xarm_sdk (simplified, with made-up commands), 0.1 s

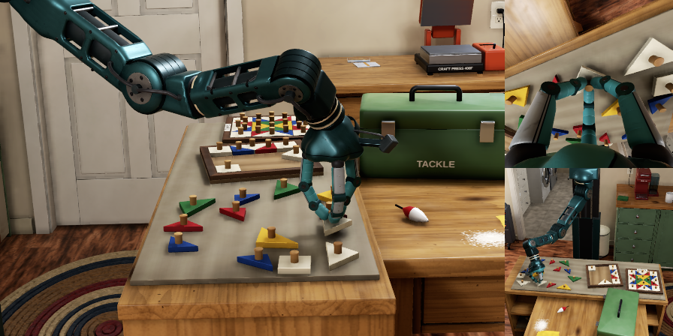R 616 -229 946, 0 1 -100, -78 -63 -1, 8, tips 0 -12 152, 11 6 152, -10 6 152. Base. Camera 524 -1511 1407, -3 96 -29, 100 2 -3
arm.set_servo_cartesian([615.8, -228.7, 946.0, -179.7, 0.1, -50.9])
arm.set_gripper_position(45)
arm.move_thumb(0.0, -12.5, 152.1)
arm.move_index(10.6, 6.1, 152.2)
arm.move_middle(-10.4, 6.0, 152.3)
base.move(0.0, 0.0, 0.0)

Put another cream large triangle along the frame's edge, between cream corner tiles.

arm.set_servo_cartesian([609.2, -215.2, 972.1, -179.7, 0.2, -50.7])
arm.set_gripper_position(0)
arm.move_thumb(0.0, -8.0, 149.9)
arm.move_index(3.5, 1.6, 148.3)
arm.move_middle(-3.1, 2.4, 148.4)
base.move(0.1, 0.0, 0.0)
